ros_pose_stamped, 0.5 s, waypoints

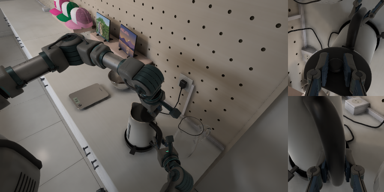R 532 -49 123, 39 84 -38, 91 -42 1, 22. L 527 -13 297, 36 10 -93, -93 -6 -37, 23. Camera 216 -274 757, 49 53 -69, 77 -64 5
right_pose: {position: {x: 0.5323, y: -0.0492, z: 0.1233}, orientation: {x: -0.698, y: -0.449, z: -0.471, w: 0.298}}
right_gripper: {position: 0.0216}
left_pose: {position: {x: 0.5269, y: -0.0129, z: 0.2965}, orientation: {x: -0.722, y: 0.665, z: -0.101, w: 0.163}}
left_gripper: {position: 0.0227}

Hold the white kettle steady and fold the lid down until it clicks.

right_pose: {position: {x: 0.5322, y: -0.0493, z: 0.1236}, orientation: {x: -0.699, y: -0.448, z: -0.470, w: 0.301}}
right_gripper: {position: 0.0000}
left_pose: {position: {x: 0.5270, y: 0.0000, z: 0.2972}, orientation: {x: -0.734, y: 0.651, z: -0.114, w: 0.154}}
left_gripper: {position: 0.0181}
